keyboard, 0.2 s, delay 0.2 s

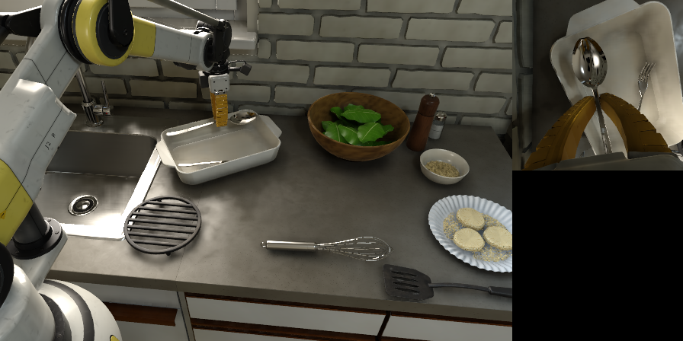R -105 636 949, 0 100 0, 27 0 -96, 7. Camera 1620, 0 65 76, 100 0 0

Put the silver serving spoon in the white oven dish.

> f15 x1
